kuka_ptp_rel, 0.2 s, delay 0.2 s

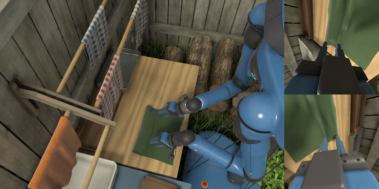R joints -46 -10 116 -31 -74 -44, 434 -8 90, 69 0 -72, 72 0 69, 30. L joints -12 -24 126 -10 -58 -76, 434 172 90, 70 0 -71, -71 0 -70, 30. Torso joints 704. Base. Camera 289 687 1423, 19 -50 -85, -96 -28 -5

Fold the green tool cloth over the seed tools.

R: PTP_REL {A1 1.18, A2 1.58, A3 -0.74, A4 2.18, A5 -1.86, A6 -1.68}
R: GRIP(44.2)
L: PTP_REL {A1 0.31, A2 2.10, A3 -0.54, A4 1.03, A5 -3.82, A6 -0.95}
L: GRIP(44.0)
